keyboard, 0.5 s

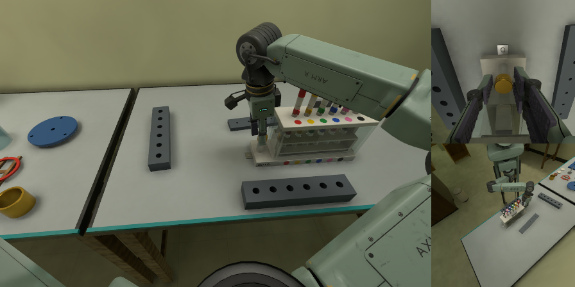R 128 389 411, 17 98 1, -4 0 100, 32. Base. Head 26 46. Camera 482, 0 72 69, 100 0 0

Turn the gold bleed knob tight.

> s2 q12 x14
